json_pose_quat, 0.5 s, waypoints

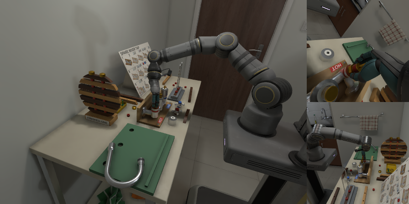R 507 34 99, 1 -1 -100, -33 94 -1, 21, tips 12 22 104, 21 56 105, 5 56 105. Base. Camera 303 693 493, 27 -83 -49, -94 -34 6
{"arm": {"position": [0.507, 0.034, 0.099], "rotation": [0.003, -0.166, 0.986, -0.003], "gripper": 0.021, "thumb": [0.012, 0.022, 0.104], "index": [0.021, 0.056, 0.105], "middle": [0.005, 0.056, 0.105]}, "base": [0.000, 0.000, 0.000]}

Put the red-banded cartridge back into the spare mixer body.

{"arm": {"position": [0.505, 0.034, 0.098], "rotation": [-0.003, 0.448, 0.894, -0.002], "gripper": 0.006, "thumb": [0.017, 0.048, 0.094], "index": [0.018, 0.043, 0.101], "middle": [0.005, 0.046, 0.101]}}
